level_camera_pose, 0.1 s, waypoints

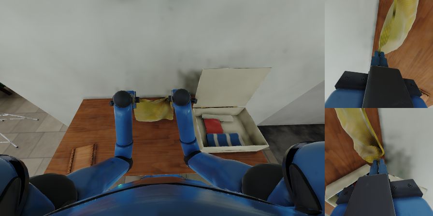R 76 517 454, -2 77 64, -3 -64 77, 7. L -173 521 446, -2 77 63, 2 63 -77, 5. Base. Camera 873, 0 80 60, 100 0 0
R519629364498577564497436577007 L457630362498577563502563423005 B500500500

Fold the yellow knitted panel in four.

R519628364498577564497436576008 L457629362498577564503564424000
